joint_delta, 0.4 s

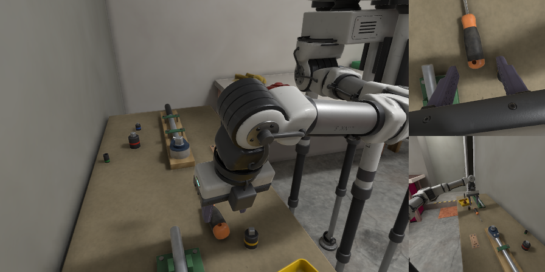R joints -82 90 77 77 73 103 89, 674 344 73, 1 -35 -94, -100 -3 0, 57. Torso joints 583. Camera 799 677 392, -24 -87 -44, -96 29 -4

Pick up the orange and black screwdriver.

R499495505507507494504500
